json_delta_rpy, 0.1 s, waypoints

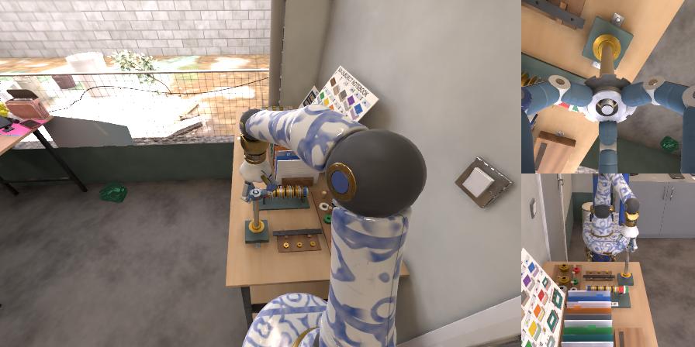R 473 139 229, 0 1 -100, 8 100 1, 30, tips 0 -24 132, 20 10 132, -19 11 132. Base. Camera 23 147 734, 73 -4 -68, -5 -100 0

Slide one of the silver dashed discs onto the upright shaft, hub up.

{"arm": {"position": {"x": -0.5, "y": -0.3, "z": -8.2}, "rotation": {"roll": 0.1, "pitch": -0.5, "yaw": -0.8}, "grip": 0.10, "thumb": {"thumb_x": 0.0, "thumb_y": 7.2, "thumb_z": -3.8}, "index": {"index_x": -11.3, "index_y": -5.6, "index_z": -7.0}, "middle": {"middle_x": 10.8, "middle_y": -5.9, "middle_z": -6.3}}}
